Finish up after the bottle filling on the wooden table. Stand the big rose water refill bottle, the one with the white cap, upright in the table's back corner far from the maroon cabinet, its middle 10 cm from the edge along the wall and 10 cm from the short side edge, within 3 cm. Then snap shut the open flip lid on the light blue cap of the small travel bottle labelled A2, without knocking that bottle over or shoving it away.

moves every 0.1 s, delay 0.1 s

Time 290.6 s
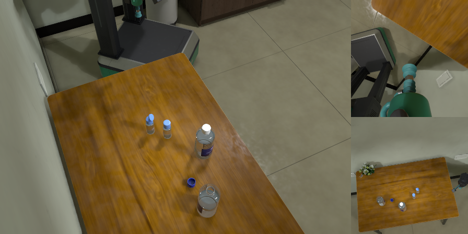C555 R464696498500600500465500406040e465652523

hold
R504500494498500500500
R509499485495500500500
R515499473492500500500
R520499464489500499500
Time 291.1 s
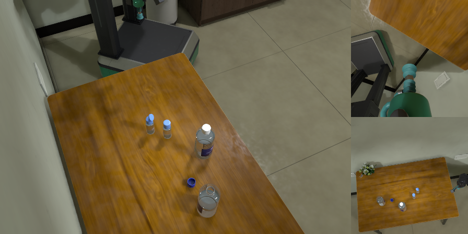C555 R468695493500600494465494406040e468652520

R524499458486500499500
R526498455484500499500
R526498454483500498500
R526499455483500497500
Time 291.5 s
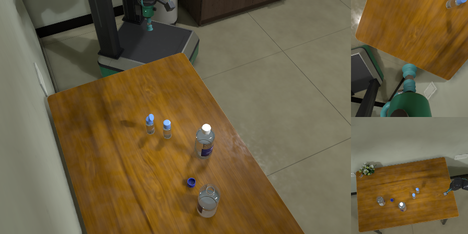C555 R478695474502596472465475410040e476652512

R526500454484500497500
R526500454485500497500
R527500453489499498500
R526501455494499498500
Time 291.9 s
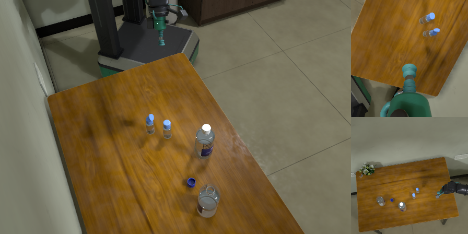C555 R489695454505588453464458417040e484655501

R526501455
R527502453499500498500
R526502454499500498500
R526503454498500498500
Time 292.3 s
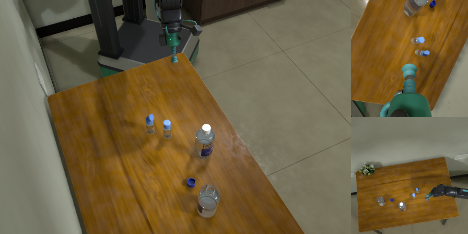C555 R500696435507587451463457417040e493656483

R527503453
R526504454499499499500
R526504455499499499500
R527505454498500498500
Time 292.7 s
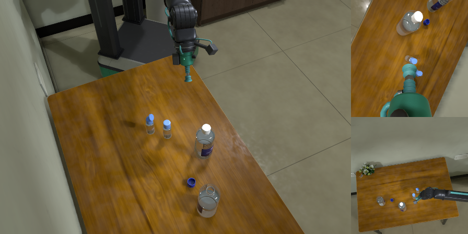C555 R511697415509586450463456418040e502658464

R526507455
R523508459499500499500
R519507466499499499500
R516507473499499499500
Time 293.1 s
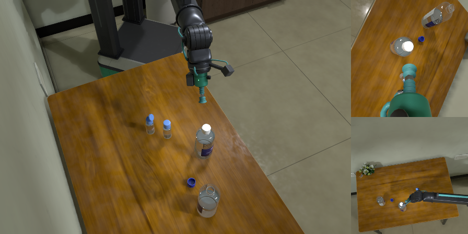C555 R521700398511585448462456419040e511661447

R509505484
R504502493
hold
hold
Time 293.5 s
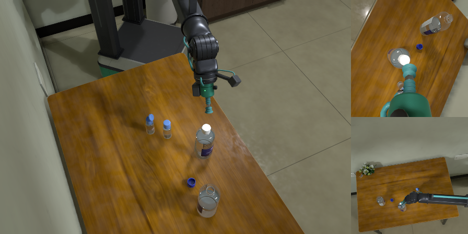C555 R524702394511585448463455419040e513662443

R499505498507500502500
R498511495515500504500
R498515493520500504500
R499516495520500504500
R499517496520500504500
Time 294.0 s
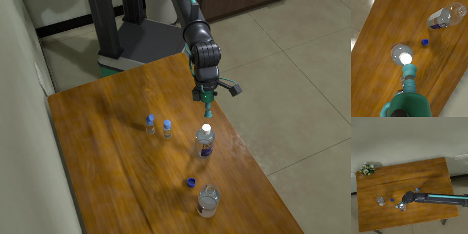C555 R523706392507594467464472411040e514663430

R499518496520500505500
R499517497519500505500
R500514499516500504460
R500511500510500502500
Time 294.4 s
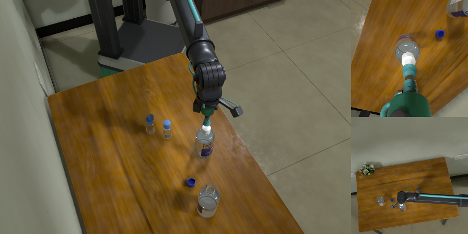C555 R523714390501600494465495406040e517667416

R500510500
R500507500
R501504500
hold
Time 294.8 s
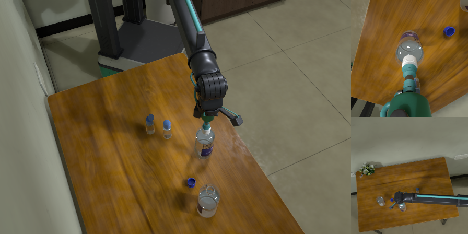C555 R522717390500600500465500406000e517670415

R500501500
R500501500
hold
R500500500
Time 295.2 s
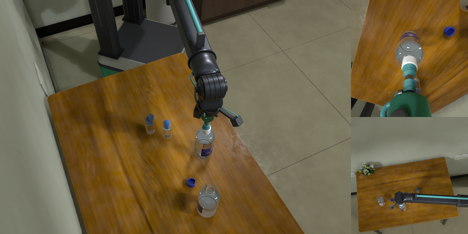C555 R522717390500600500465500406000e517670415

R499493500
R496484501
R488472505
R480464509
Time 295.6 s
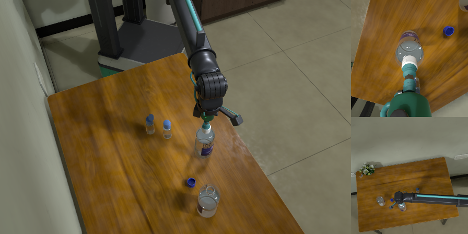C555 R521713391500600500465500406000e515664416

R474459512
R469458513
R465460515
R462465517
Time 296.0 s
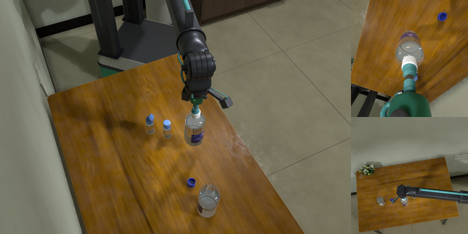C555 R510697396500600500465500406000e504649421

R458471518
R454477520
R453485520
R450491521
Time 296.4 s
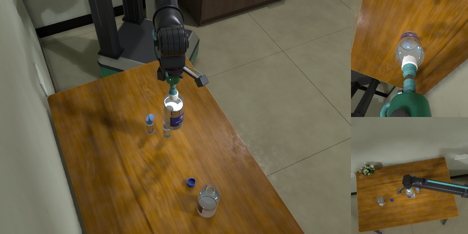C555 R492686404500600500465500406000e487641429

R450496521
R450498522
R450499522
R449499522
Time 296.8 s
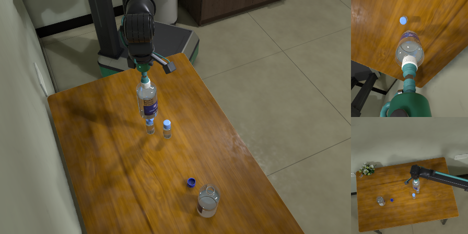C555 R471685413500600500465500406000e468640439

R450501521
R449503522
R450507522
R452511521
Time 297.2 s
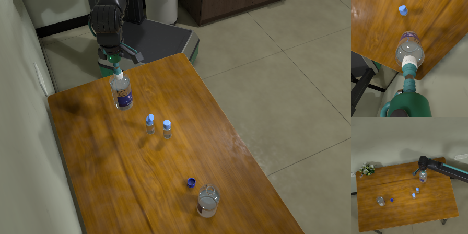C555 R449686422500600500465500406000e449642448

R453516520
R453520520
R455524520
R458526518
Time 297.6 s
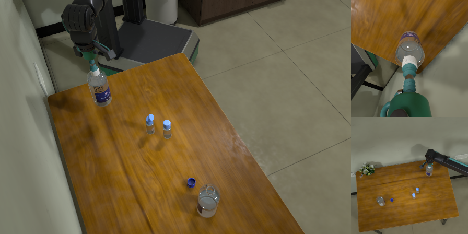C555 R429694431500600500465500406000e431650456

R459528517
R459528517
R463527516
R469526514
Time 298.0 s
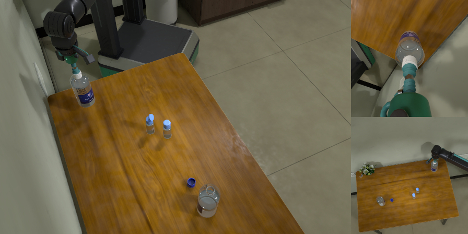C555 R412706438500600500465500406000e417661463

R480522509
R491518504
R497513502
R499508501
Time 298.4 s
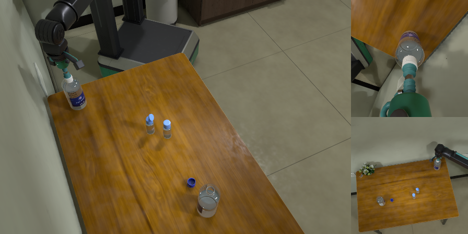C555 R405716441500600500465500406000e412669465

R500504500
R500503500500500500530
hold
hold
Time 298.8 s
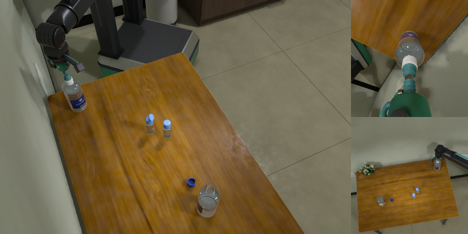C555 R404717441500600500465500406000e412670465

hold
hold
hold
hold
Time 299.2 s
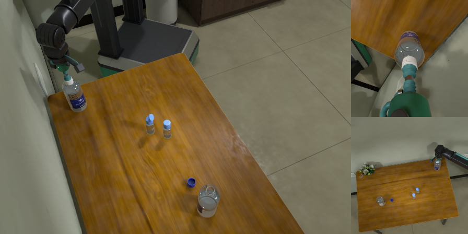C555 R404718441500600500465500406040e412670465

hold
R504491499
R509482497499500500500
R520478493495500501500
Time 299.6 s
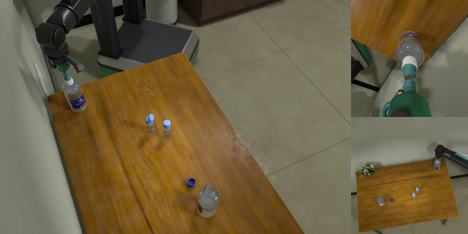C555 R406715441500600500465500406040e413667465

R532481489491500502500
R542486485487500503500
R546493483484500503500
R550499482483500502500
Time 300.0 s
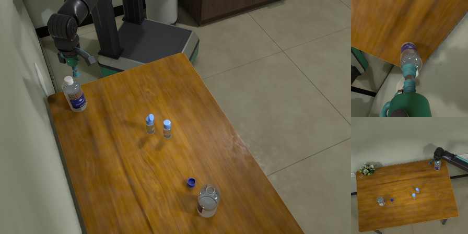C555 R419708436496599486466485407040e429662468

R550503482483500501500
R548506482483500500500
R549508483482499499500
R549510483485499498500
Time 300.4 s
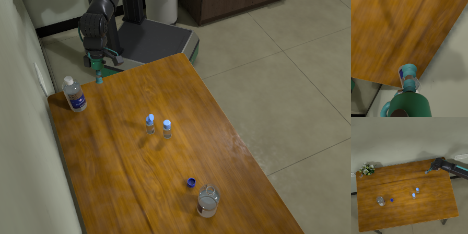C555 R440710428495592462466463414040e448668472

R548512483489499498500
R547514482494499497500
R546515483497499497500
R544516484499500497500
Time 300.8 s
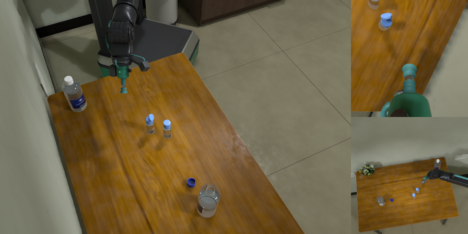C555 R460715421499586450466452419040e464675469

R539517486500500498500
R531514489500499498500
R523510492
R513506496
